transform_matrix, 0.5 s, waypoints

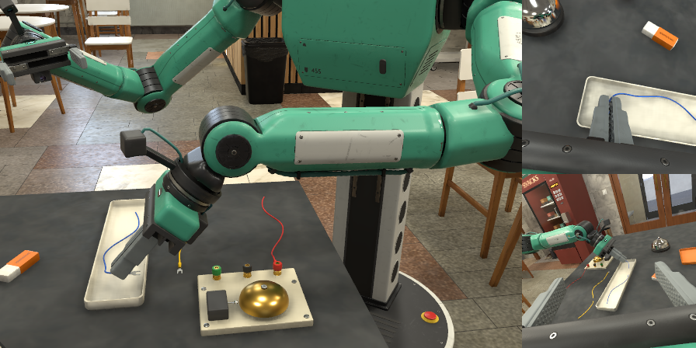R 581 -385 213, 46 89 -7, 88 -46 -13, 110. L 777 -43 40, 43 -50 -75, -77 -64 -1, 3. Camera 1165 377 396, -80 -46 -39, -50 87 1
right matrix: 0.147 0.877 0.457 0.581 0.002 -0.462 0.887 -0.385 0.989 -0.129 -0.070 0.213; gripper: 0.110
left matrix: 0.480 -0.768 0.425 0.777 -0.582 -0.641 -0.501 -0.043 0.657 -0.007 -0.754 0.040; gripper: 0.003

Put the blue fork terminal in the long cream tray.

right matrix: 0.146 0.877 0.457 0.581 0.003 -0.462 0.887 -0.385 0.989 -0.128 -0.070 0.213
left matrix: 0.491 -0.759 0.428 0.780 -0.576 -0.651 -0.495 -0.040 0.654 -0.004 -0.756 0.021; gripper: 0.000
